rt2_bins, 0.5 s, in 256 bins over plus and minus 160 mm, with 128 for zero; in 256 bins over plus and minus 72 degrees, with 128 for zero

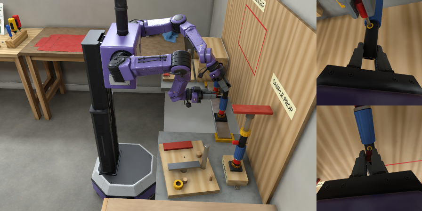R 554 -121 986, 100 0 0, 0 100 0, 16. L 619 -122 1041, 61 -28 -74, 42 91 0, 30. Base. Camera 283 -1321 1808, -2 80 -60, 100 4 1

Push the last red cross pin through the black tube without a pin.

0 138 128 128 128 128 128 254 128 128 128 128 128 128 255 128 128 128
